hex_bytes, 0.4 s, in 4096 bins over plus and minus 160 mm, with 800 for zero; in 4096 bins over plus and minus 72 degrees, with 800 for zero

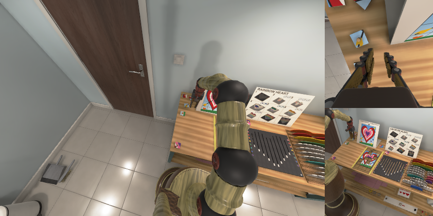R 292 828 586, 0 100 -1, 93 -1 -37, 27. Base. Camera 905, 0 83 56, 100 0 0

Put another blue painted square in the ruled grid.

9B154A9667F87FB7B2CC6800800800
